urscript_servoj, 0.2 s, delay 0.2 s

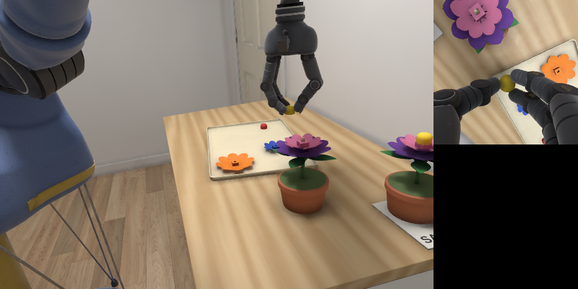R joints 20 122 -19 129 -74 25 22, 418 -618 196, -1 0 -100, -16 99 0, 12, tips 0 -19 176, 15 16 178, -15 15 178. Torso joints 559. Camera -221 -896 400, 72 57 -39, 58 -80 -11
servoj([0.3417, 2.1265, -0.3243, 2.2480, -1.2871, 0.4404, 0.3898])
rq_move(236)
set_thumb([0.000, -0.019, 0.176])
set_index([0.015, 0.016, 0.178])
set_middle([-0.015, 0.015, 0.178])
set_torso([0.559])

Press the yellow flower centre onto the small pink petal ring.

servoj([0.4704, 2.2199, -0.5439, 2.2327, -1.2174, 0.4508, 0.3767])
rq_move(255)
set_thumb([0.000, -0.008, 0.172])
set_index([0.015, 0.008, 0.176])
set_middle([-0.015, 0.006, 0.175])
